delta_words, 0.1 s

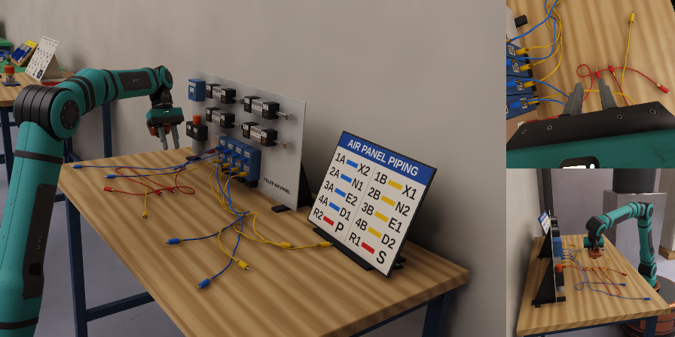R -243 471 1574, 27 86 -44, -86 1 -50, 28. Base. Camera 617, 2 32 95, 100 -5 0

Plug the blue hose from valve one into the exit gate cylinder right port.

R left 38 down 6 away 14 tipaway 3 cw 22 tipleft 2 B500500500
